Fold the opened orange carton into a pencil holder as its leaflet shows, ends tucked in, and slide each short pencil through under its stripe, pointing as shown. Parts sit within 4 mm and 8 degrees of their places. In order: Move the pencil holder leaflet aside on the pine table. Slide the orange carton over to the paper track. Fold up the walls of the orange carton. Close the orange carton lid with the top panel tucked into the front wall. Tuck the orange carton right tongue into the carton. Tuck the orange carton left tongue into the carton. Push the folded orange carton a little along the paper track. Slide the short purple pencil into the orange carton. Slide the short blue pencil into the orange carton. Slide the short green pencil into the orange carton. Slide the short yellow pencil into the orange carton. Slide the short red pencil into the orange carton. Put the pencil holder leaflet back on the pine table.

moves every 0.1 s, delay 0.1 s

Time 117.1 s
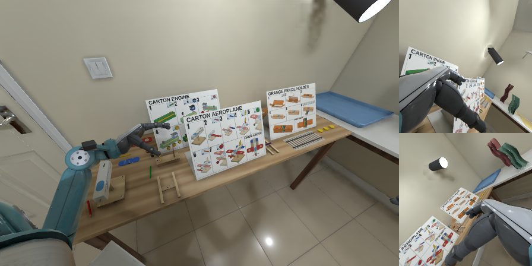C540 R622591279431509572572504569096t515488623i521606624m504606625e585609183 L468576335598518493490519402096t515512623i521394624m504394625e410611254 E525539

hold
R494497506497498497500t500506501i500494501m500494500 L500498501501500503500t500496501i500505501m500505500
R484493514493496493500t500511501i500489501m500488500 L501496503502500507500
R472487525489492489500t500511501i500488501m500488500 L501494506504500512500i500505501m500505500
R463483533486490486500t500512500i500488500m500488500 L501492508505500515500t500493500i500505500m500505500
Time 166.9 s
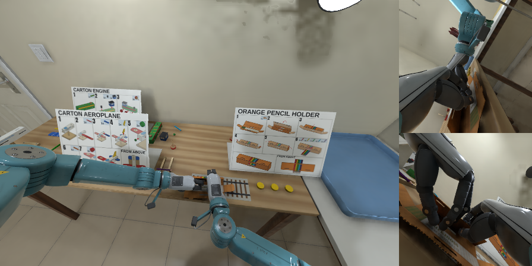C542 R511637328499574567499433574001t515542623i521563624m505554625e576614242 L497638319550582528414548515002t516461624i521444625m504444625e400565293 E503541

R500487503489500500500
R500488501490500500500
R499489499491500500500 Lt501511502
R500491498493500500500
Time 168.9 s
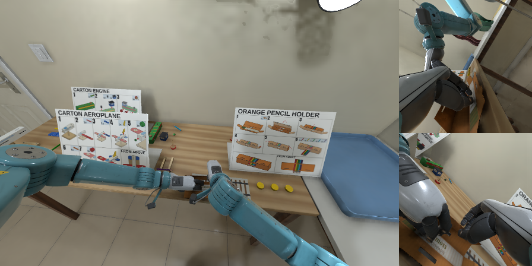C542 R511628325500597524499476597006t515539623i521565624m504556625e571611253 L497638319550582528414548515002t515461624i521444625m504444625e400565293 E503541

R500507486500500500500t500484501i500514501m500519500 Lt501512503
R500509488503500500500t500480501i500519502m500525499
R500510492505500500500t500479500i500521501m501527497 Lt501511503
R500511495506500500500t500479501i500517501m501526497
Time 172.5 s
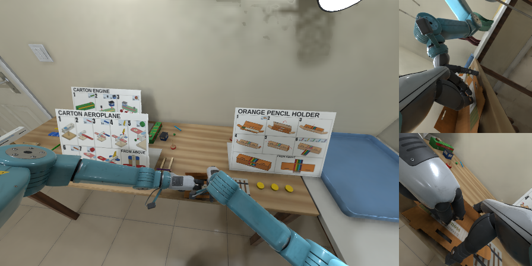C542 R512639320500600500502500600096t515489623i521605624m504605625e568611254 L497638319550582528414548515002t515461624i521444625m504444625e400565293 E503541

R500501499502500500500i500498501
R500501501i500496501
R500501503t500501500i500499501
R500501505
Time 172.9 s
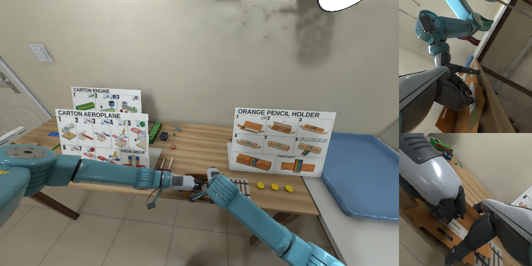C542 R511639320499600502502498600096t515488623i521604624m504605625e569612253 L497638319550582528414548515002t515461624i521444625m504444625e400565293 E503541

R500501505i500501499
R500500504 Lt503511503
R500500504i500501500
Ri500504499
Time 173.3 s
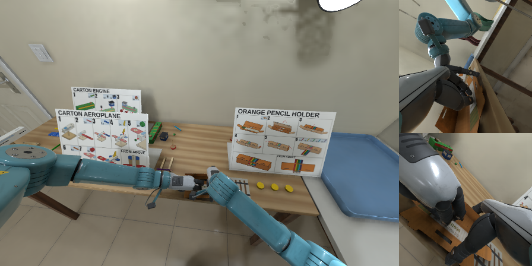C542 R512639321500600502502498600096t515488623i521602625m504605625e568611254 L497638319550582528414548515002t515461624i521444625m504444625e400565293 E503541

hold
Rt500502501
Rt500503501
hold
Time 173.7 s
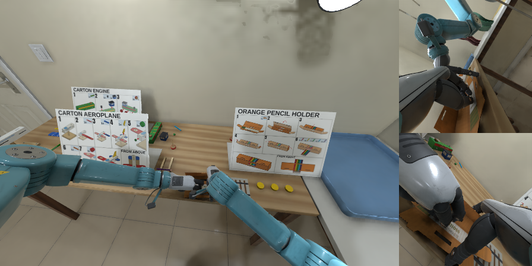C542 R512639322499600502502498600096t515487622i521606624m504605625e568611255 L497638319550582528414548515002t515461624i521444625m504444625e400565293 E503541

Rt500504501
Rt500507502i500496501m500499500
R499500500499500500500t500506502i500490501m500494500 L499506500499501501500
R499500500498500500500i500485501m500488500 L499506500499503501500t504511502
R499499501498500500500t500504501i500487500m500488500
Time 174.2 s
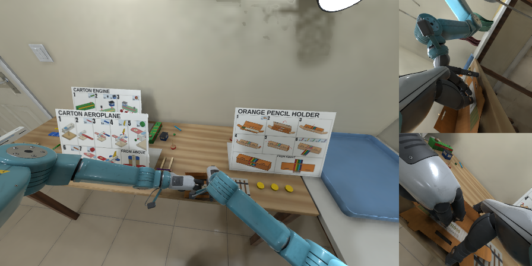C542 R511639322499600501502499600096t515489623i521598625m504602625e568611255 L497638319551582527414548516002t515461624i521444625m504444625e401564293 E503541

R500499501498500500500t501499500m500488500
R500498500498500500500i500503500m500488500
R499498499m500488500 Lt503511503
R499497499t500508502i500496500m500502500 L499505500499500501500
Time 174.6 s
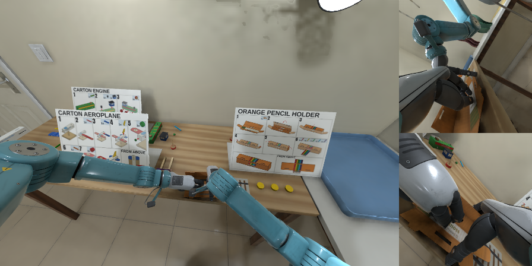C542 R511638322499600498502502600086t515488623i521593625m504587626e567611256 L497638319551582526414548517002t515461624i521444625m504444625e402563294 E503541

R500497498501500500500t500512503i500490500m500504500 L499505500497500501500
R500497499502500500500t500515503i500488500m500503499 L499505501496500501500
R500498499 L499505501495500500500
R500498500t500508500i500494500m500497499 L499505501495500500500
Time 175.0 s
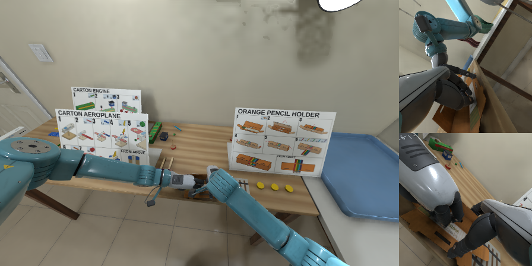C542 R511637321499600500502500600071t515500626i521585625m504588625e567611255 L497638319551583523414548516002t515461624i521444625m504444625e403562295 E503541

R500498500t500505500i500495500m500497500 L499505501495500501500
R500498500501500500500t500504499i500495500m500497500 L499506501495500501500
R500498500t500504500i500494500m500497501 L499505501495500501500
R500498499501500500500t500503499m500497500 L499505501496500501500
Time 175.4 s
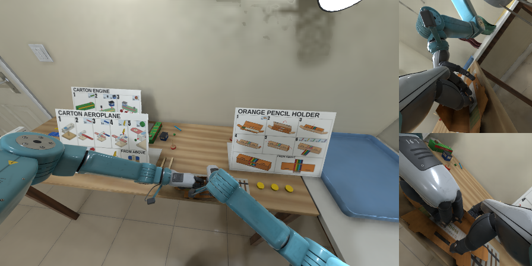C542 R511636321500600501502499600060t516507626i521581625m504585625e567611255 L497638319551584517414550513002t515461624i521444625m504444625e405560297 E503541

R500499500501500500500t500504499i500494499m500496500 Lt502510502
R500500500t500504499i500494499m500496499
Rt500506499i500492499m500494500
Rt500507499i500491499m500493500 L500500500500500500500t501511502
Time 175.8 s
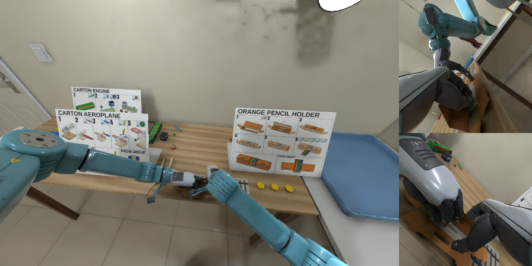C542 R511636321500600502502498600051t516512625i521577625m504580625e568611255 L497638319551585515414549511002t516461624i521444625m504444625e406559298 E503541

Rt500507499i500490499m500493500
Rt500507499i500491499m500493499
Rt500506499i500492499m500493499 Lt499507502
Rt500506499i500493499m500494499 Lt498506502
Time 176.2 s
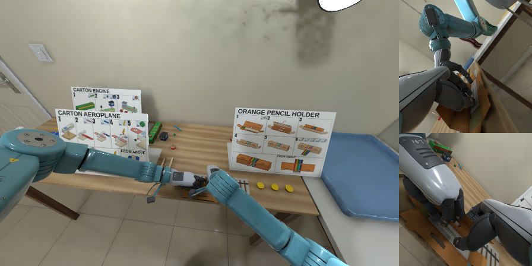C542 R511636321500600502502498600034t516520624i521568624m504572624e568611255 L497637319551585515414550512005t518465625i521444625m504444625e406558298 E503541

Rt499493501i500511501m500508501 Lt498499500i500502499
Ri500517501m500511501 Lt498493497i500504498m500502499
Rt500491501i500518501 Lt499491497i500505498m500503499
Ri500512500 Lt498500500i500498501m500500501
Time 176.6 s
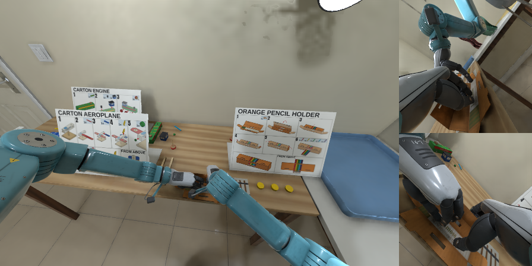C542 R511636321500600502502498600046t515516624i521579625m504577625e568611255 L497638319551585515414549511000t516460624i521447624m504445625e406559298 E503541

Ri500501500
Ri500496500 Li500498501m500498501
Ri500494500 Lt499503501
hold
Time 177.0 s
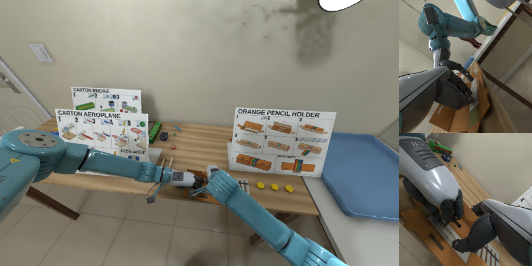C542 R511636321499600502502498600052t515514624i521582625m504580625e568611255 L497638319551585515414549512001t515461624i521445625m504445626e406559298 E503541

hold
Lt500501500
hold
R500500499500501500500t500494500i500505500m500506500 L500502500
R500500498500503500500t500489500i500511500m500512500 L500504500
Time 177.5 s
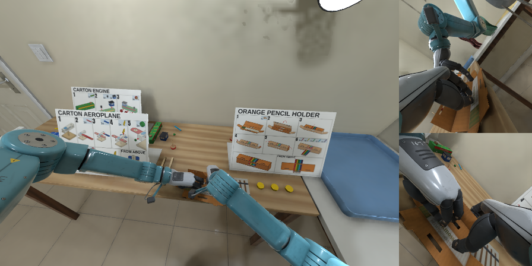C542 R511636321500600502502498600051t515514624i521580625m504580625e568611255 L497638319551585515414549511002t515461624i521445625m504444625e406559298 E503541

R499501497500504500500t500484500i500516500m500517500 L500505500499501500500t500502501
R500501497500504500500t500483500i500518500m500518501 L500504501498502500500
R500500497500504500500t500485498m500515500 L501503501497503500500
R500500497500504500500t500491498i500507499 L501503501496504501500t501505502e508499504
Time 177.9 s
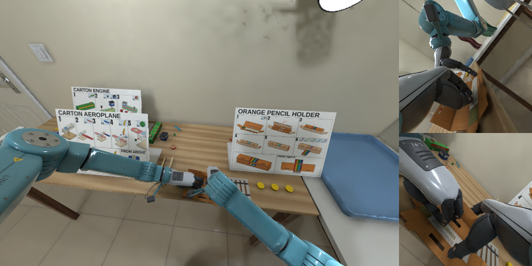C542 R511636320500600502508498600089t515495625i521600626m504599626e566611254 L497639320551585513414550512000t515459624i521445625m504444625e407559298 E503541

R500500497500504500500i500503499 L500503501496504501500t501506502
R500501496500504500500t500498500 L500503501496503501500t501506502
R500501496500504500500 L500503500496503500500t501507502
R500500497500504499500 L500503500496504500500t501508502e507502502
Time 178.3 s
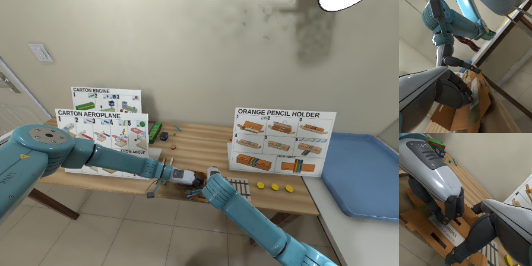C542 R511636318500600502513498599096t515488623i521605624m504605625e565612253 L497639320551586506415550514000t515459624i521445625m504444625e410557300 E503541

R500500497499504500500 L500504500497503501500
R500500496499504500500 Lt501508502
R500501496500504500500 Lt501509502
R499501497500504500500
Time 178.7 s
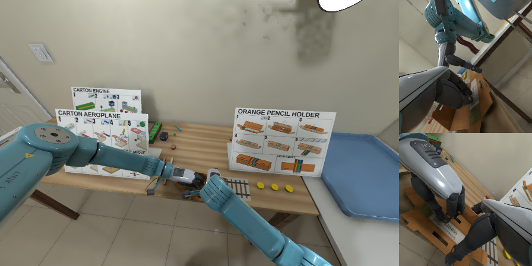C542 R511636317500600501519499598096t515489623i521605624m504605625e563613252 L497639320551586502415550515000t515459624i521445625m504444625e412557301 E503541

R500500497500503500500 Lt502510502
R500500497 Lt502510502
R500500497 Lt502511502
R500501497 L499504499
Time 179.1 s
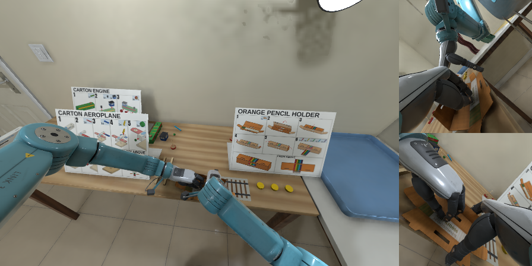C542 R511636315500600502522499597096t515489623i521605624m504605625e562613251 L497639320551586502415550515001t515460624i521445625m504444625e412557301 E503541

R500503497
R500506497501500499500 Lt502511503
R500508499503500499500
R500508500504500499500
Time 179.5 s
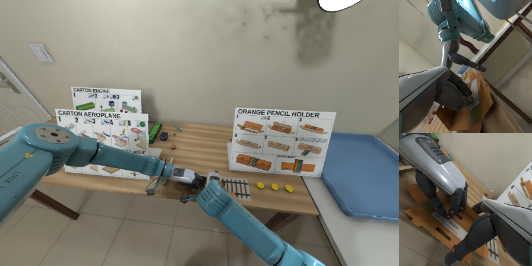C542 R511638314501600503522497597096t515489623i521605624m504605625e562613250 L497638320551586502415550515001t515461624i521445625m504444625e412557301 E503541

R500507502503500499500 Lt502511503
R501504505
R501501506501500500500 Lt502512503
R501498505
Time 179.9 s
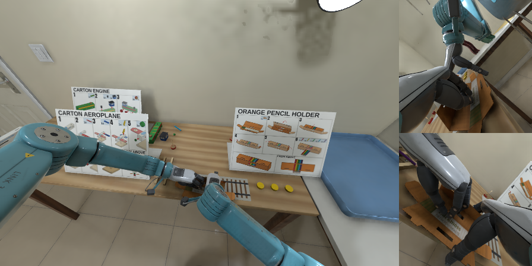C542 R511640315502600506522494597096t515489623i521605624m504605625e563614249 L497638320551586502415550515001t515461624i521445625m504444625e412557301 E503541

R501496504500500500500
R501495504499500500500 Lt502512502
R500494505498500501500
R501493505497500501500t500503501
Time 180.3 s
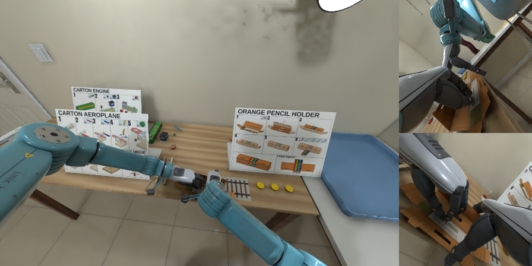C542 R512638317501600506522494597096t515487623i521605624m504605625e563613250 L497638320551586502415550515002t515461624i521445625m504444625e412557301 E503541

R501493506
R502494507498500500500t500504501 Lt502512503
R502496508498500500500 Lt502513503
R502497509
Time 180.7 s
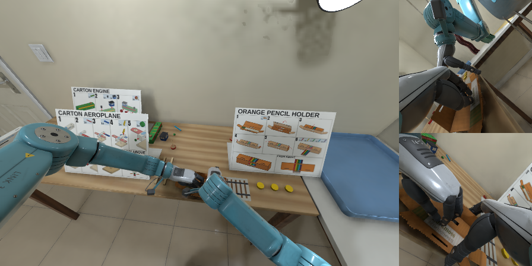C542 R512636319501600502522498597096t515487623i521605624m504605625e562613253 L497638320551586502415550515002t515461624i521445625m504444625e412557301 E503541

R501499507t500505501
R501500504
R500501500t500505502
R499503495
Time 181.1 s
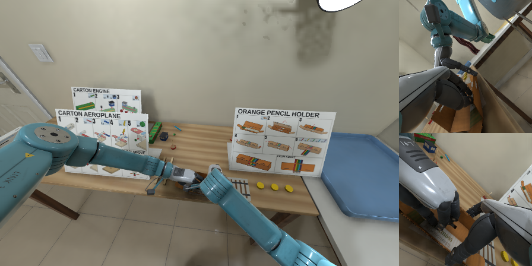C542 R513635321500600501522499597096t515488623i521605624m504605625e561612254 L497638320551586502415551515002t515462624i521445625m504444625e412557301 E503541

R497506490e503502495
R497508488t499504501
R498509490
R498507494499500500500
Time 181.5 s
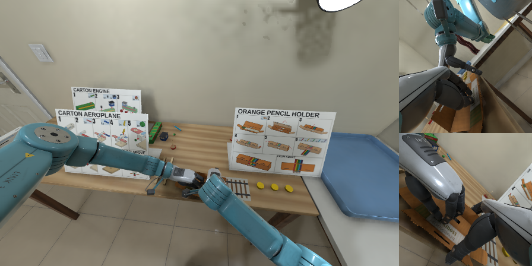C542 R512637317500600502522498597096t515490624i521605624m504605625e562613253 L497638320551586502415551515002t515462624i521445625m504444625e412557301 E503541

R499505497
Rt500501500
Rt501500500
Rt500499499
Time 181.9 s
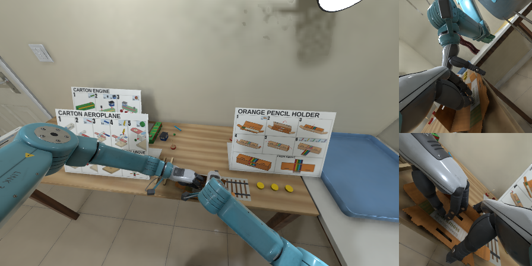C542 R511639316500600501522499597096t515491624i521605624m504605625e562613251 L497638320551586502415551515002t515462624i521445625m504444625e412557301 E503541

Rt500499499
Rt500498499 Lt502512503
Rt500498500
Lt502512502
Lt502512502
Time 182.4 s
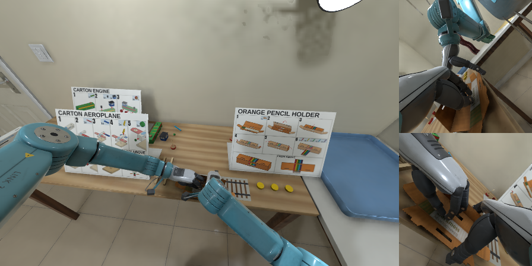C542 R511639316500600501522499597096t515489623i521605624m504605625e562613251 L497638320551586502415551515002t515461624i521445625m504444625e412557301 E503541

hold
hold
hold
hold
hold
hold
hold
Lt502511503
hold
hold
hold
hold
hold
hold
Lt502512502
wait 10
Lt502511503
hold
hold
hold
hold
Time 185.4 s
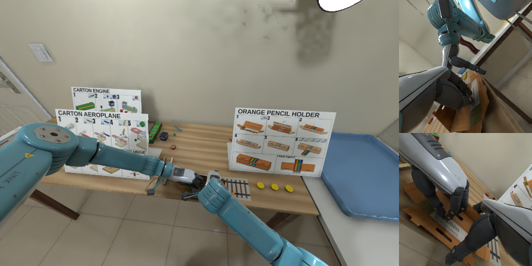C542 R511639316500600501522499597096t515489623i521605624m504605625e562613251 L497638320551586502415550515002t515461624i521445625m504444625e412557301 E503541

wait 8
Lt502512502
hold
hold
hold
hold
hold
Lt502511502
hold
hold
Lt502511503
hold
hold
Lt502510503
hold
hold
hold
L499501499
L499499499e496501498
R500500502 L499499499501499500500e493504497
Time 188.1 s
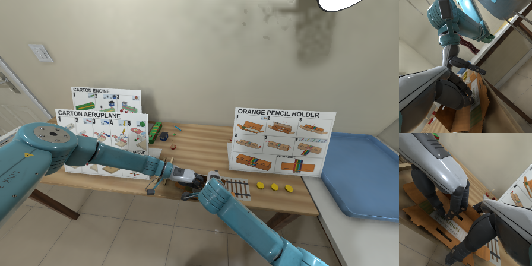C542 R511639316500600501522499597096t515489623i521605624m504605625e562613251 L497638320551586502415550515004t516463625i521445625m504444625e412557301 E503541

R501500503 L499501499502498500500e492506496
R501500505500498500500 L499502500502498500500t500506501e493505496
R501500506500495500500 L499502500502498500500t500505501
R501500508500493500500 L499502500503498500500t500504501
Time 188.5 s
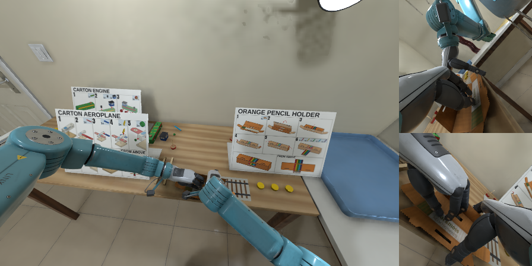C542 R512639317500600501520499598096t515488623i521605624m504605625e563613252 L497637320551586505415550514006t517466626i521445625m504444625e409558299 E503541

R501500508500492500500 L499502499503498500500t499503500
R501500509500492500500 L499502499503498500500t499502500
R501501509500492500500 L499502499503498500500t500501500
R500501508500492501500 L500502500503497501500
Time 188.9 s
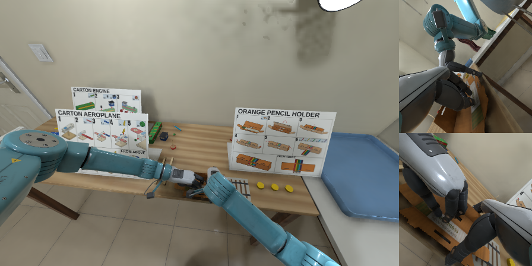C542 R512639320500600500509500600096t515488623i521605624m504605625e566612254 L497637320551585510414550514006t515466625i521445625m504444625e407559298 E503541

R500500507500493501500 Lt501500500
R500500505500495500500 L500501499502498500500t501499500
R500501503500497500500t501502500 L500502500503498500500
R500501501 L500501500503497500500t501499500
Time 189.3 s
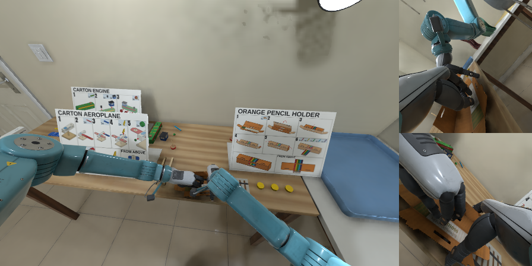C542 R512639323500600500500500600096t515488623i521605624m504605625e568611255 L497638320550585515414549513004t515464625i521445625m504444625e404561296 E503541

L500501500503498500500t501499500
R500500500t500502501 L500501500503498499500
R500501499 L500501500502498500500
Rt500502500
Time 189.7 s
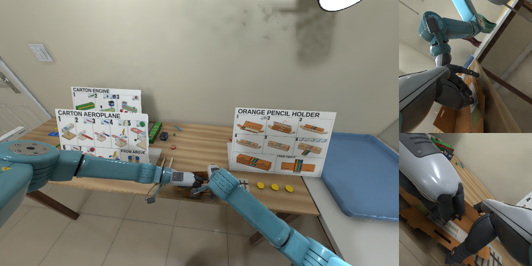C542 R512639323500600500500500600096t515489623i521605624m504605625e568611255 L497638320550584520413548512003t516462625i521445625m504444625e402563294 E503541

R500501499 L500500500501499500500
hold
Rt500501500
Rt500502501
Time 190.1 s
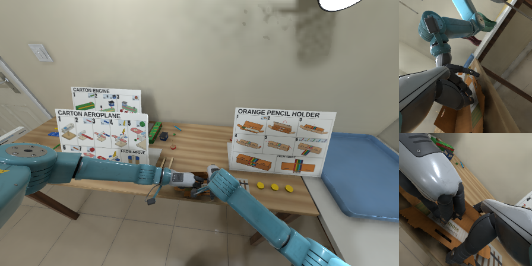C542 R512639323500600500500500600096t515490623i521605624m504605625e568611255 L497638320549584522413548512003t516462625i521445625m504444625e401564293 E503541

Rt500503501 Lt499500500
Rt501504501
R499500499t501502500
hold
hold
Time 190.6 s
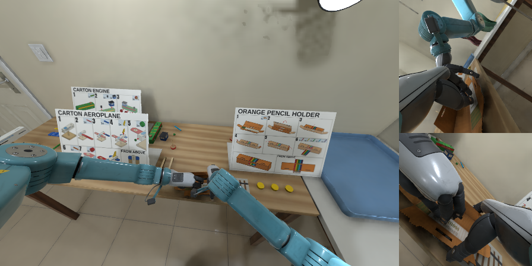C542 R512639322500600500500500600096t516493624i521605624m504605625e568611255 L497638320549584522413548512003t515462625i521445625m504444625e401564293 E503541

Rt499496500
hold
Rt499497500
Rt500499500
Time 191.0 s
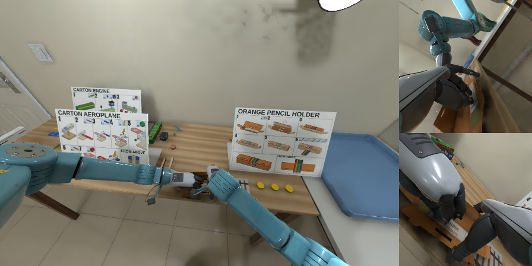C542 R512639322500600500500500600096t515490624i521605624m504605625e568611255 L497638320549584522413548512003t515462625i521445625m504444625e401564293 E503541

Rt500504501i500497501m500498500
R498500500500499500500t500509501i500489501m500493500 L499503499500499500500
R496500500500497500500t500512501i500485501m500488500 L497507498500498500500
R496500500500497500500t500500501i500487500m500487500 L497508498500498500500
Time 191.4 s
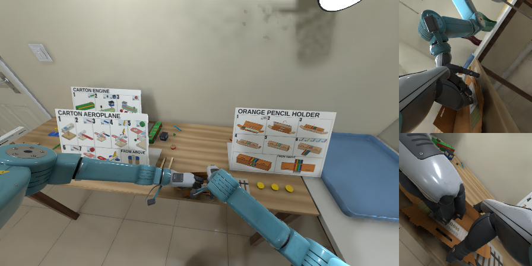C542 R511639322500600500499500600090t515494624i521598626m504601625e568611255 L497638320549584522413548511001t514461624i521445625m504444625e401565293 E503541

R498500500i500502500m500488500
Rm500488500 L500505500499499500500t503505502
R500499499t501502500i500498500m500501500 Lt504506502
Rt500507501i500491500m500503500 Lt504507502
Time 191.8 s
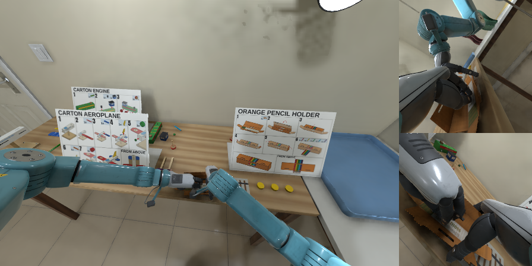C542 R510639322500600500497500600083t515492624i521596626m504586625e568611255 L496639320550584523413549509000t513457623i521445625m504444625e400566292 E503541

R500498500501500500500t500511502i500489500m500502500 L500505500498500501500t504508502
R501497500t500511502i500492500 L500505500497500501500t505509502
R501497500 L500504500496500500500t505510503
R500498500t500508500i500495500m500497500 L500504500496500500500t505511503
